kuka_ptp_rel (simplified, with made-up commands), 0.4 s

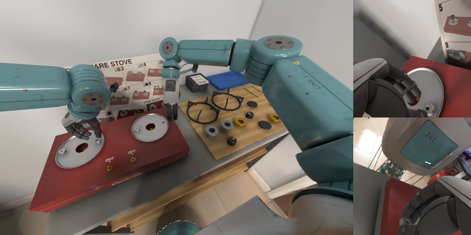R joints 112 28 -103 74 137 -96 -106, 488 -148 950, -1 0 -100, -87 49 1, 11, tips 15 32 124, 24 58 125, 6 59 126. L joints 125 18 -113 102 88 -102 145, 510 142 946, 0 0 -100, -40 -92 0, 22, tips 15 -28 125, 23 -65 126, 7 -65 126. Torso joints 221. Base. Head -23 46. Camera 180 -31 1275, 64 -27 -72, -39 -92 0

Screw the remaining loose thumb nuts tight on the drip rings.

R: PTP_REL {A1 -1.14, A2 -7.70, A3 0.54, A4 -9.10, A5 0.50, A6 -1.22, A7 -0.68}
R: GRIP(0.0)
L: GRIP(21.7)
